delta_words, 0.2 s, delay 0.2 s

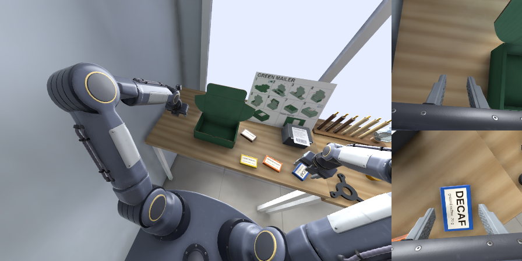R 539 630 243, 16 98 13, 62 0 -79, 74. L -83 546 549, 13 90 41, 95 0 -31, 35. Base. Camera 1446, 0 79 61, 100 0 0

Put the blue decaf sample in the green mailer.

R left 1 down 18 tipaway 0 close 22 L right 0
